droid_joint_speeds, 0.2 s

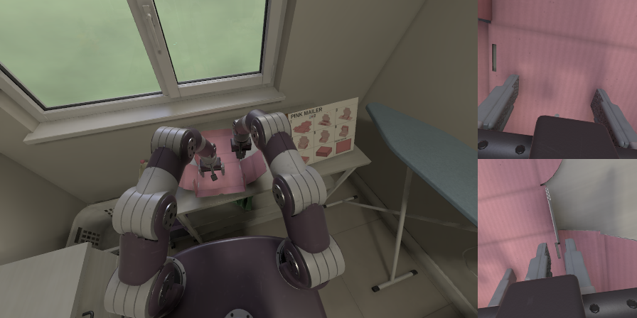R joints -10 48 16 69 -2 39 13, 579 -100 72, 13 0 -99, -2 -100 0, 21. L joints -17 46 22 79 -5 25 21, 522 53 17, 14 0 -99, -2 -100 0, 93. Torso joints 638. Base. Camera 16 -11 758, 61 -9 -78, -14 -99 0

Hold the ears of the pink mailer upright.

[0.05, 0.75, -0.41, -0.92, -0.05, 0.47, -0.03, 0.82, 0.00, -0.01, 0.00, 0.01, 0.00, -0.01, 0.00, 0.00, 0.000, 0.000, 0.000, 0.00]
